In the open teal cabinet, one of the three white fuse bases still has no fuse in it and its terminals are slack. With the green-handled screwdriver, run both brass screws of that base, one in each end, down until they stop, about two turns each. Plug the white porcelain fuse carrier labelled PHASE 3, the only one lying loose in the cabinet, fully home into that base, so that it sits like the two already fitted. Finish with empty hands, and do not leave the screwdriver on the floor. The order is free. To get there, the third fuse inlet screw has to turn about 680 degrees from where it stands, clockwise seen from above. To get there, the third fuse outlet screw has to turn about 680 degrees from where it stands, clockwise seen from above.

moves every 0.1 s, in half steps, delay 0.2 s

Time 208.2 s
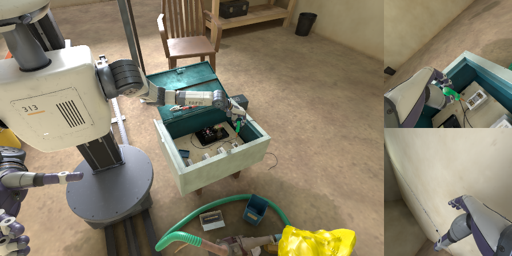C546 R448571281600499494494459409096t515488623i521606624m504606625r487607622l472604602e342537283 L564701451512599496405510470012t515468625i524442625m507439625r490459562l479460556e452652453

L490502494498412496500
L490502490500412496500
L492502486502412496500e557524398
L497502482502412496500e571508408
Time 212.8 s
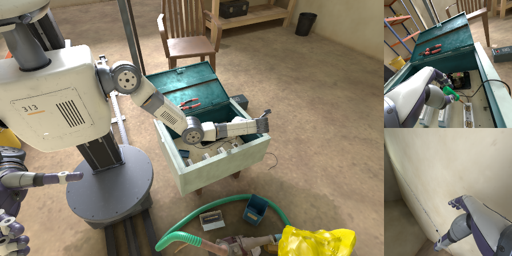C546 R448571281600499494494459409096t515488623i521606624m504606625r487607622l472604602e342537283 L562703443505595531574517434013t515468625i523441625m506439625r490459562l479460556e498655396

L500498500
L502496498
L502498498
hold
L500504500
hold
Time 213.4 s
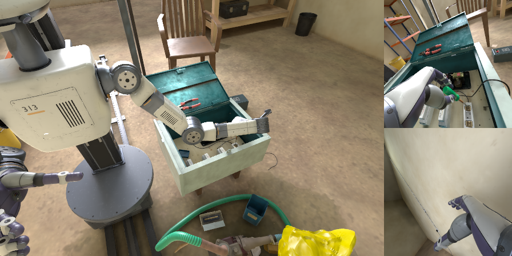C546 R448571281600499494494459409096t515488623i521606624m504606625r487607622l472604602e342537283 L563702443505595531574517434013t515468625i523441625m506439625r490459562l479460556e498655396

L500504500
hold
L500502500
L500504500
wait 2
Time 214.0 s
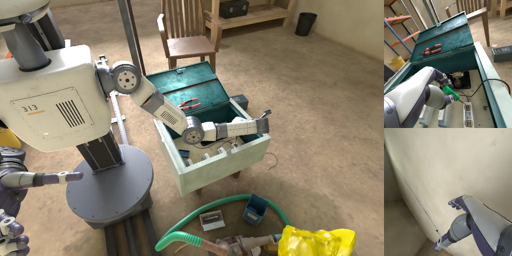C546 R448571281600499494494459409096t515488623i521606624m504606625r487607622l472604602e342537283 L563703443505595531574517434012t515468625i523441625m506439625r490459562l479460556e498655396

L494502504500530500500t499496499i500501500
L486502508500558500500
L480502511500572500500
L484502514500574500500t500496499i500502499r500499499l500500499
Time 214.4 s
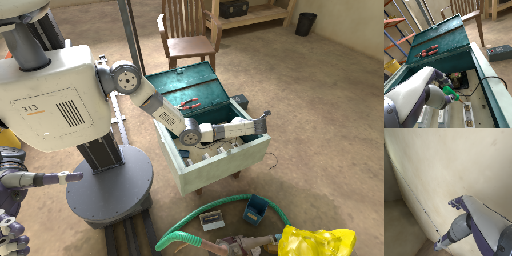C546 R448571281600499494494459409096t515488623i521606624m504606625r487607622l472604602e342537283 L562703444509595530564517425012t515467624i523441625m506439625r490459562l479460556e495657396

L488502516500574500500m500503499
L488502516500574500500
L489502518500574498500e402520571
L491500518500572498500e410508581
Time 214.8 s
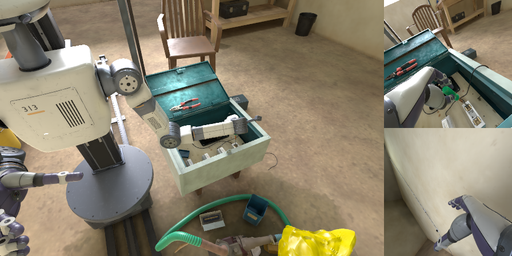C546 R448571281600499494494459409096t515488623i521606624m504606625r487607622l472604602e342537283 L559704446524595519512516402012t514467624i524442625m506439625r490458561l479460555e468670405

L496498516500562498500
L498498514500552500500
L500500514500546500500
L500500512500544498500
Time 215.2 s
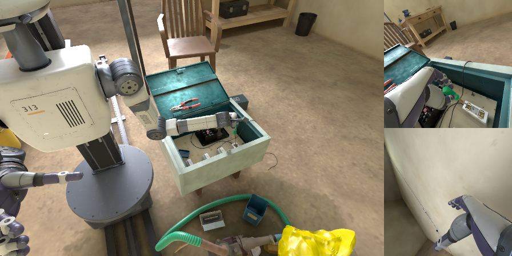C546 R448571281600499494494459409096t515488623i521606624m504606625r487607622l472604602e342537283 L559704449530595508472517405012t514467624i524442625m506439625r490458561l479460555e455671416

L502498512500544498500
L502498512500544500500
L504500512498542500500e478462577
L504500512498542500500
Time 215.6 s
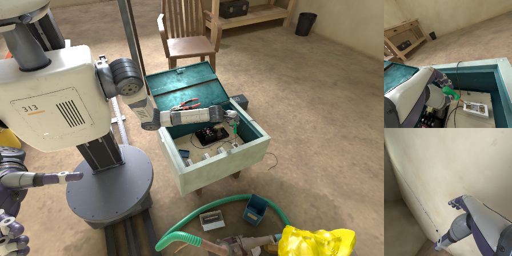C546 R448571281600499494494459409096t515488623i521606624m504606625r487607622l472604602e342537283 L559704451531595499444517419012t514467624i524442625m506439625r490458561l479460555e447668429

L504498512500544498500
L506500512500544498500
L506500510498544500500
L508500510498542500500t501496499
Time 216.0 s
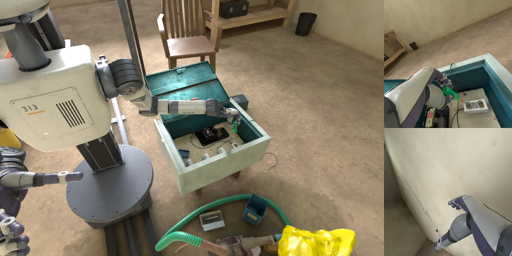C546 R448571281600499494494459409096t515488623i521606624m504606625r487607622l472604602e342537283 L559704453529595489422517440012t514467624i524442625m506439625r490458561l479460555e443659444

L504500506500526500500
L502498504500510500500
hold
L500500500
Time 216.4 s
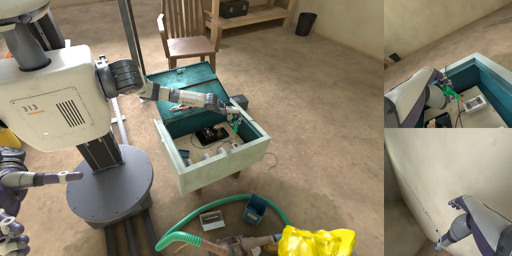C546 R448571281600499494494459409096t515488623i521606624m504606625r487607622l472604602e342537283 L560704454526595482410517460012t515467624i524442625m506439625r490458561l479460555e445647459

hold
hold
L500490500
L500482500500498500500
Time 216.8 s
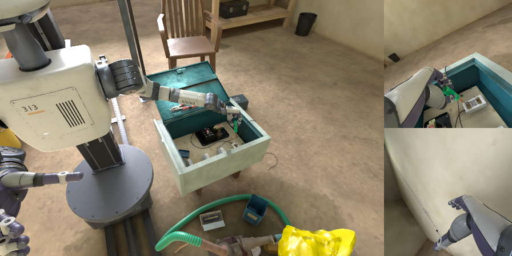C546 R448571281600499494494459409096t515488623i521606624m504606625r487607622l472604602e342537283 L560704454526595482410517460012t515467624i524442625m506439625r490458561l479460555e445647459

L498484496500486500500
L494494490502468502500
L493500482502442502500
L493500476502420504500e520598363
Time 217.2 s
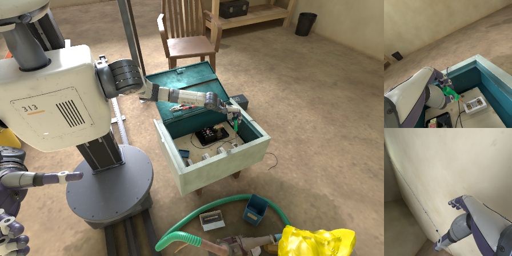C546 R448571281600499494494459409096t515488623i521606624m504606625r487607622l472604602e342537283 L560701454526595484413517454012t515467624i524442625m506439625r490458561l479460555e444648458

L495500474504406504500e548584353
L501498474504404504500e576560362
L507498476502402506500e598536373
L513498478502404506500e615510387
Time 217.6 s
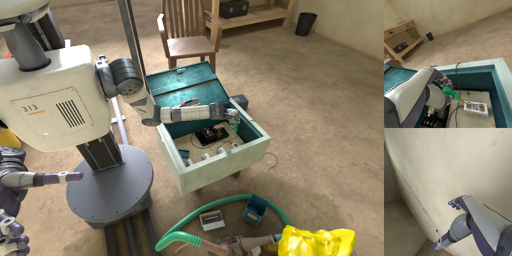C546 R448571281600499494494459409096t515488623i521606624m504606625r487607622l472604602e342537283 L559701449528596503458515411012t515467624i524442625m506439625r490458561l479460555e451668426

L517498482502406506500e627486404
L520500487500404506500e636466418
L522498493498404506500e644444436
L524498495498408506500e643426454
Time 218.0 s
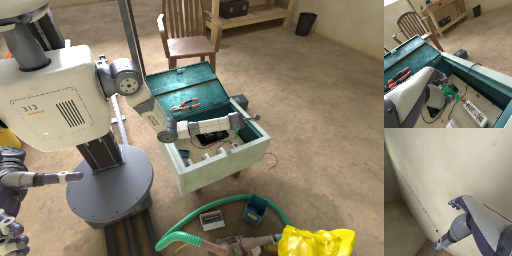C546 R448571281600499494494459409096t515488623i521606624m504606625r487607622l472604602e342537283 L561702446517597518522514404012t515467624i524442625m506439625r490458561l479460555e476667406

L520498497498428504500
L512498498498454504500
L504500500500482502500
L500502502500502500500
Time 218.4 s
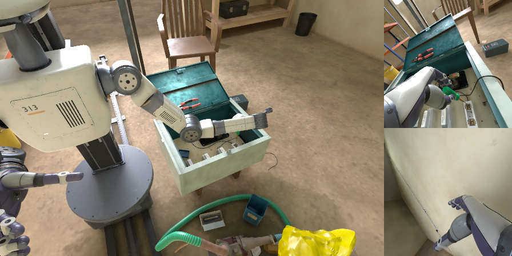C546 R448571281600499494494459409096t515488623i521606624m504606625r487607622l472604602e342537283 L565701446503598522567514427012t515467624i524442625m506439625r490458561l479460555e499654400

L498504500
L500500500500504500500
hold
hold
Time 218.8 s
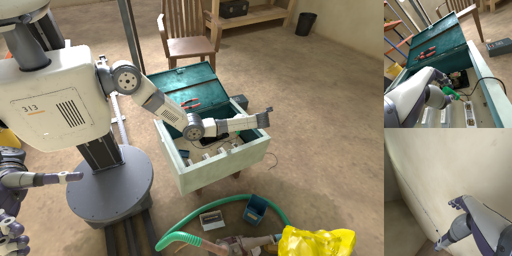C546 R448571281600499494494459409096t515488623i521606624m504606625r487607622l472604602e342537283 L564702446503598522566514427012t515467624i524442625m506439625r490458561l479460555e499654400

hold
hold
L500500502
hold
hold
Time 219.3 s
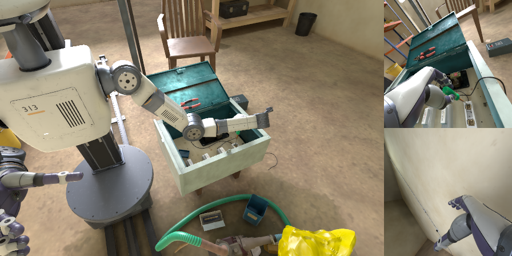C546 R448571281600499494494459409096t515488623i521606624m504606625r487607622l472604602e342537283 L565702446503597522566515426012t515467624i524442625m506439625r490458561l479460555e499654400

hold
L498500500
L496500500
L496502500
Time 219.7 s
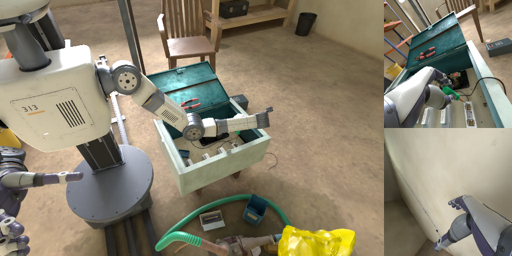C546 R448571281600499494494459409096t515488623i521606624m504606625r487607622l472604602e342537283 L565702446503597522566515426012t515467624i524442625m506439625r490458561l479460555e499654400

hold
L498502500
hold
L500502500
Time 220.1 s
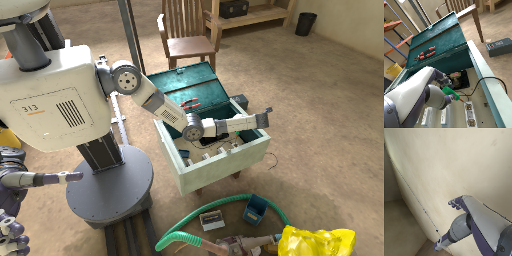C546 R448571281600499494494459409096t515488623i521606624m504606625r487607622l472604602e342537283 L564702446503597522566515426012t515467624i524442625m506439625r490458561l479460555e498655400

L502502500
hold
hold
hold
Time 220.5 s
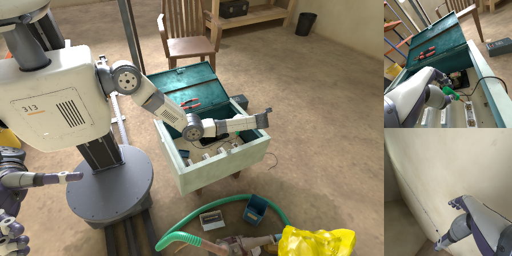C546 R448571281600499494494459409096t515488623i521606624m504606625r487607622l472604602e342537283 L564703446503597522566515426012t515467624i524442625m506439625r490458561l479460555e498655400

L500498498
L502496498
L502498500
L502502500
L500504500
hold
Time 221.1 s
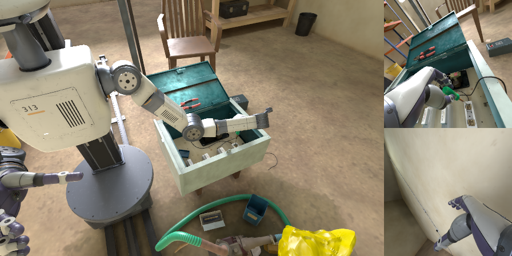C546 R448571281600499494494459409096t515488623i521606624m504606625r487607622l472604602e342537283 L564702446503597522566515426012t515467624i524442625m506439625r490458561l479460555e498655400

L500502500
L500504500
hold
hold
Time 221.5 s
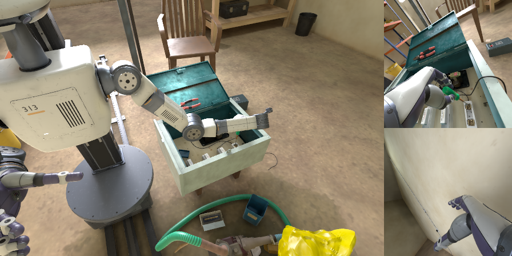C546 R448571281600499494494459409096t515488623i521606624m504606625r487607622l472604602e342537283 L564703446503597522566515426012t515467624i524442625m506439625r490458561l479460555e498654400

hold
L500498500
L500492500
L498490500
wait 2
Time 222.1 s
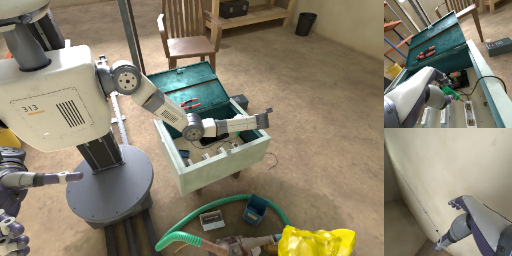C546 R448571281600499494494459409096t515488623i521606624m504606625r487607622l472604602e342537283 L564702446503598522566515426012t515467624i524442625m506439625r490458561l479460555e498655400

L500502500
L500504500
L500504500
L500504500
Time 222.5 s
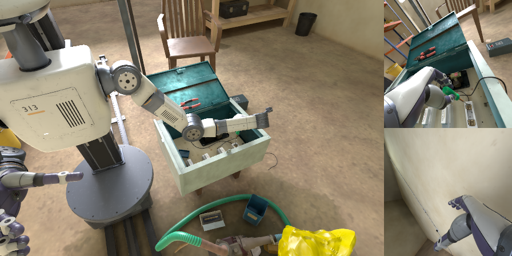C546 R448571281600499494494459409096t515488623i521606624m504606625r487607622l472604602e342537283 L564702446503597522566515426012t515467624i524442625m506439625r490458561l479460555e498655400

L500504500
hold
L500502500
hold
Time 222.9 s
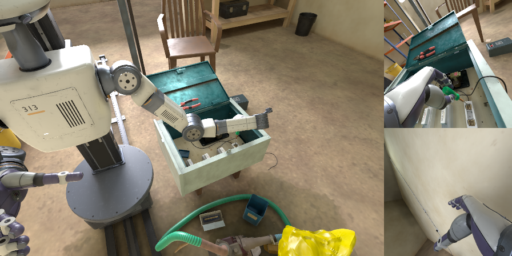C546 R448571281600499494494459409096t515488623i521606624m504606625r487607622l472604602e342537283 L564703446503597522566515426012t515467624i524442625m506439625r490458561l479460555e498655400

L500502500
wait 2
L500498500
L500492500
L500492498
L500492498
L500498498
